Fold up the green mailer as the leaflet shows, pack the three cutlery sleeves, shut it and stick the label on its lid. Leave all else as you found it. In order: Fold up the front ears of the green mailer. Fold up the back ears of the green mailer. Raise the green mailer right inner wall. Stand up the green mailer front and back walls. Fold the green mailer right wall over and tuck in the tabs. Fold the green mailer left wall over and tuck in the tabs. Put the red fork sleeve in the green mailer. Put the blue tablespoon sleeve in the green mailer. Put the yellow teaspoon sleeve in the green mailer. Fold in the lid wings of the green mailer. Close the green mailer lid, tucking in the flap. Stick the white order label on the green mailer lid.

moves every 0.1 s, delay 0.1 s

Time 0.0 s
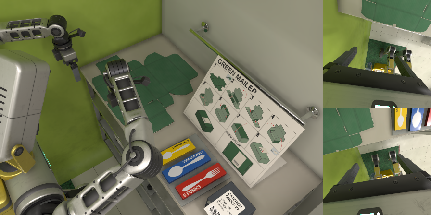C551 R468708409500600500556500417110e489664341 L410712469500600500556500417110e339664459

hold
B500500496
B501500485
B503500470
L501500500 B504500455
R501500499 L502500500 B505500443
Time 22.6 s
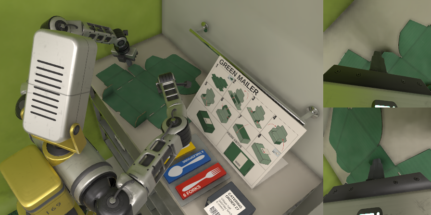C551 R509756478506587549526546415000e513692381 L462753524514595527593496464000e406664472

L513483488498500494500
L519486483495500492500
L523492478493501488500
R499505500 L526502474490501485500
L526509475489500484500
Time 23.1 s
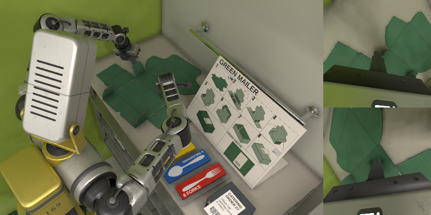C551 R509756478506587549526546415000e513692381 L470746517528594521591480464000e401661471

L524516477489499483500e491519507
L521521481489499484500e492523507
L516520489492500490500e501520506
L513515497496501497500e511512503
L509509501e512505501
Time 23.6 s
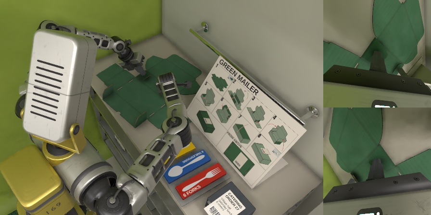C551 R509756478506587549526546415000e513692381 L481754507550587505584454471000e397671475

R499503501 L504504501e506501500
R498496505499499500500 L501496499e501495499
R497485509500498500500 L502487498
R495473510501498499500 L505475495501499499500
R492467505 L505469490
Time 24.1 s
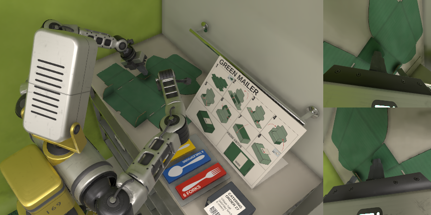C551 R509752481505587549528546416000e511692382 L483752507549587505584454471000e400670475

R479479485496499500500 L494484475500501503500
R471496462490498502500e517477487 L480506460499502508500
R484506448487497500500e523478481 L475516454498502509500
R504509443486498498500 L477516458498502508500e497486493
R523510444486499496500 L484518471499502506500e499498499
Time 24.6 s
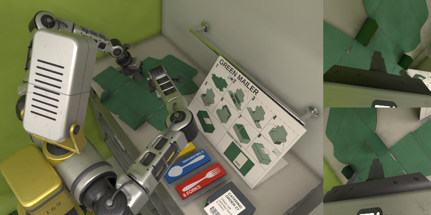C551 R500746465504593538531535412000e516681378 L476750490542591503587461470000e398658470

R535511447487500495500 L491520485499501504500e503506503
R540510448487500494500 L497519494e507507503
R540511448487500494500 L499515498
R537509451488499494500 L500507500
R534509457489499494500 L500506500
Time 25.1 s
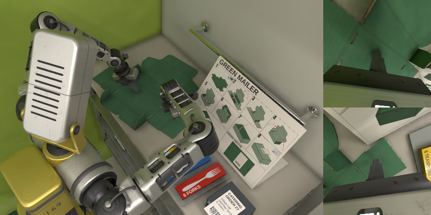C551 R518751437514598516534511406000e529675364 L473757483537593502588465469000e399658470

R524512470492500496500
R514515484495500498500
R506515494
R502511498
R500506500
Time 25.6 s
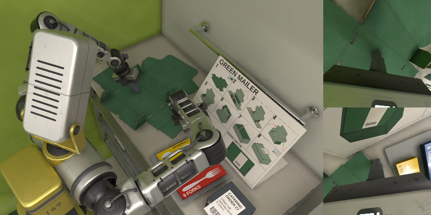C551 R527757426518598506535500406000e533676358 L473757483537593502588465469000e399659470

hold
hold
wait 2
R498501502500498500500
R497501504500495500500
R495501505
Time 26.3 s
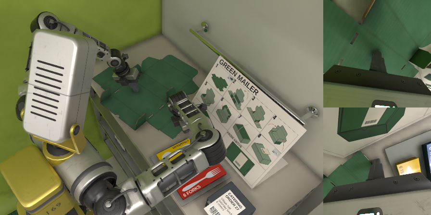C551 R526758426519598507537499407000e533677358 L473757483537593502588465469000e399659470

R495501504
R496501503
hold
R497498503
R497495503
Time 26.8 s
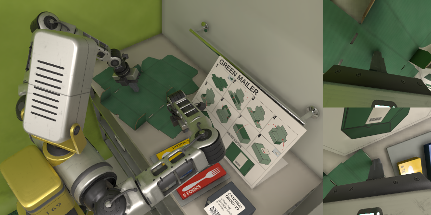C551 R526758427519598507539499408000e533677359 L473757483537593502588465469000e400659470

R497491503
R496489504e498491500
R495487505
R493484506501499502500
R490482509502499502500
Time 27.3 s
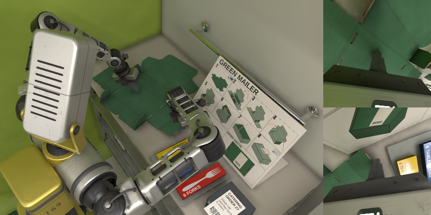C551 R525753428519598506539499408000e532674359 L473757483537593502588465469000e400658470

R487482512502500502500
R483484516503500503500
R479488519504500504500
R476494522505499506500
R474502523506499508500
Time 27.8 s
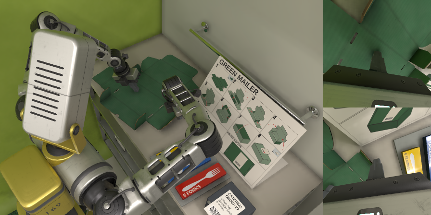C551 R518744434515598511539504408000e530670361 L472757484537593502588465469000e400658470

R476507522508500509500
R478511520509500510500
R482515517509500510500
R486516513508500509500
R491513509505500506500
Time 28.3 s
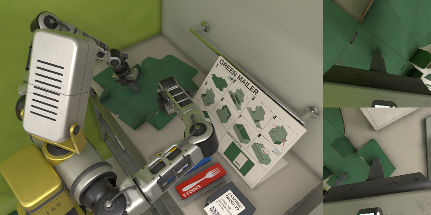C551 R506748444499597525537524410000e529677364 L472757484537593502588465469000e400659470

R495507505503500504500
R498496503
R499484501 L500504500
R497472501 L500500500
R496467500e497479498 L500493500
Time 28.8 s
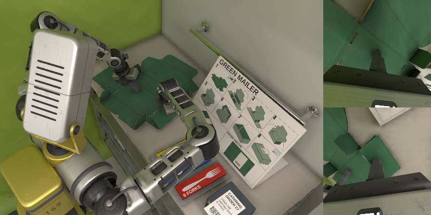C551 R504746446494595529535529411000e530679364 L472757484537593502588465469000e399659470

R496477500e497484499 L500481500
Re498494501 L501473500
R500500500 L501481500
R501500500 L500493500
hold
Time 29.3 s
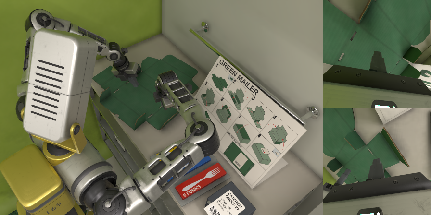C551 R503739446494596529536529411000e529673363 L473749483537593502588465469000e396655469

hold
hold
L500484500500500500538
L497468499
L486461495
L472465491
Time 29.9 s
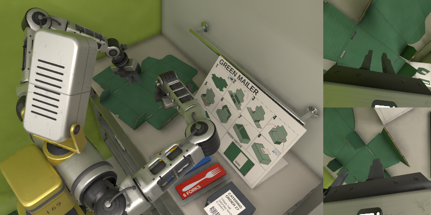C551 R503738446494596529536529411000e529673363 L472742483537593502588465469038e392653467

L459475488
L451485485e444502482
L450491484e444508479
L452493484e449507475
L459495486e460504475
